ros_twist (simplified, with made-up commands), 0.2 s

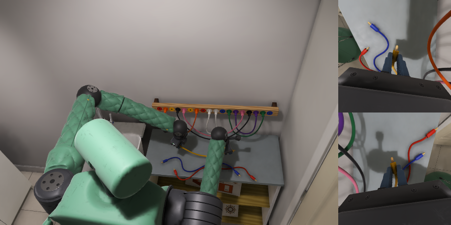R 720 -311 117, 19 -29 -94, -91 -40 -6, 14. L 711 -11 128, 13 11 -98, 92 -40 8, 14. Camera -262 -316 1534, 64 22 -73, 21 -97 -11

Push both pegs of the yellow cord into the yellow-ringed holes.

right_twist: {linear: {x: 0.006, y: 0.166, z: 0.115}, angular: {x: 0.03, y: -0.07, z: 0.74}}
right_gripper: {position: 0.000}
left_twist: {linear: {x: 0.012, y: 0.053, z: 0.136}, angular: {x: -0.02, y: -0.06, z: -0.64}}
left_gripper: {position: 0.000}
